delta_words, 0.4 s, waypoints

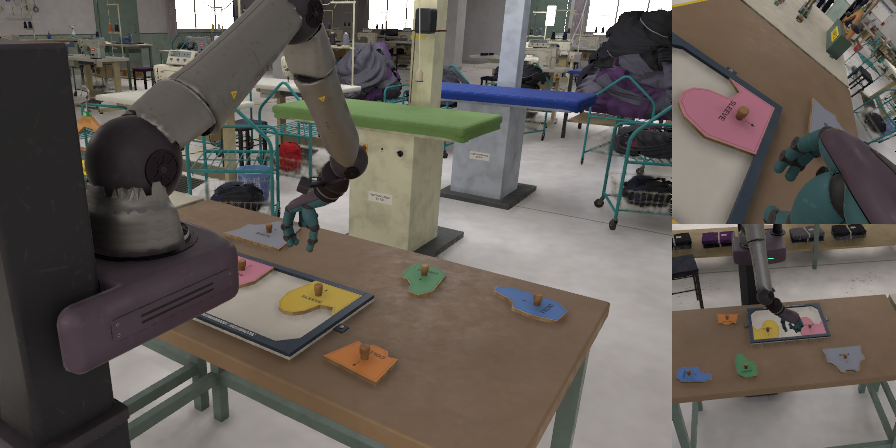R -70 473 1202, -2 100 1, -76 -2 65, 34, tips 15 23 124, 24 72 126, 6 71 125, -10 40 66, -21 39 60. Base. Camera 554, 0 33 94, 100 -1 0

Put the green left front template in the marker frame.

R right 105 near 2 cw 31t500500500i500500500m500500500l500500500 B500500500
